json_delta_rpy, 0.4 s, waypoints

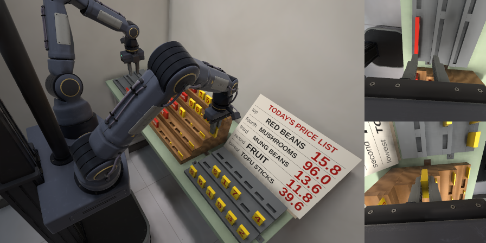R 524 -212 133, 1 -1 -100, -100 -1 -1, 11. L 409 330 156, 0 0 -100, 100 1 0, 27. Base. Camera 26 -630 737, 45 59 -67, 83 -55 8

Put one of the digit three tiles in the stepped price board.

{"right": {"position": {"x": -14.3, "y": 101.3, "z": 14.5}, "rotation": {"roll": 0.1, "pitch": 0.1, "yaw": 0.0}, "grip": 0.00}, "left": {"position": {"x": 0.2, "y": 0.4, "z": -0.2}, "rotation": {"roll": 0.0, "pitch": -0.1, "yaw": 0.0}}, "base": {"forward": 0.1, "left": -0.1, "turn_left": 0.0}}
